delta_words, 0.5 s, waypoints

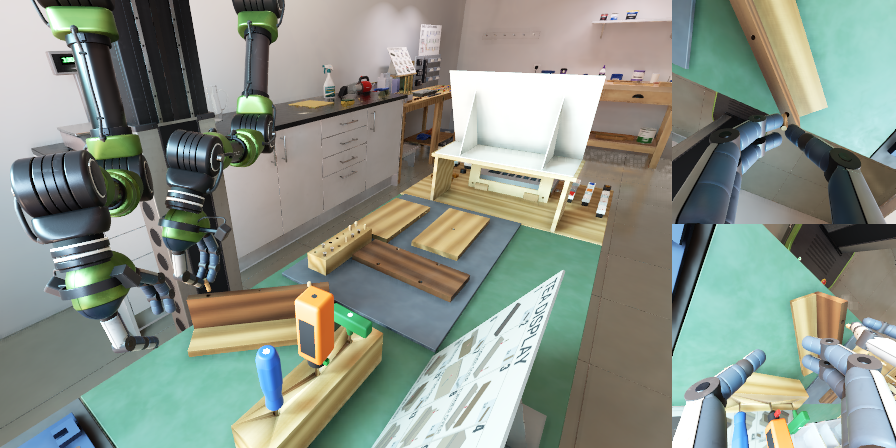R -279 377 407, 23 92 33, -3 -34 94, 39, tips 0 -29 146, 12 28 147, -12 27 147. L -262 400 554, 3 100 8, -34 9 -94, 2, tips 0 10 145, 12 -10 147, -12 -9 146. Base. Camera 534, -1 46 89, 100 1 0

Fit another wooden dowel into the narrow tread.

R near 1 tipaway 0 open 1t500501500i500500500m500500500 L left 1 down 13 tipnear 4 tipleft 3 close 2t500498500i500501499m500500500 B500500500
